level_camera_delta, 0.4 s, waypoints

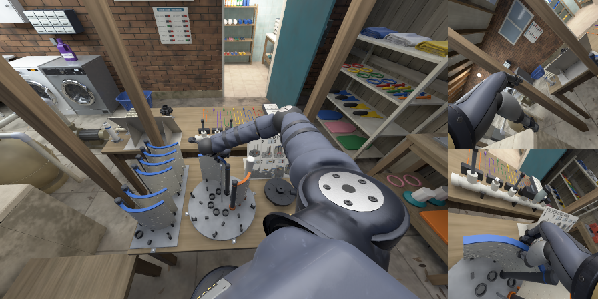R -25 618 521, 1 100 1, 53 -1 85, 4, tips 15 35 124, 24 55 125, 6 54 125, -10 43 56, -22 42 51. L -671 310 269, -29 87 41, 11 45 -89, 96, tips 15 12 123, 21 -106 124, 4 -106 125, -13 -107 122, -28 -104 102. Base. Head -40 46. Camera 1592, 0 72 69, 100 0 0

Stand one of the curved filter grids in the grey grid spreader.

R500504499500500500496t501529486i496486493m498482488r500500500l500500500 L500500499
